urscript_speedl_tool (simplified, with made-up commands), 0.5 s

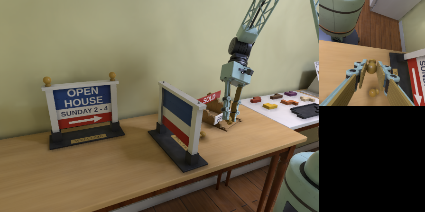R 339 415 875, -16 84 -52, -90 -35 -28, 29. Base. Camera 566, 2 40 92, 100 -4 0

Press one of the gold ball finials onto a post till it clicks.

speedl(in_tool([0.091, 0.183, -0.059, 0.03, -0.24, -1.05]), a=5)
rq_move(255)
set_base([0.000, 0.000, 0.000])
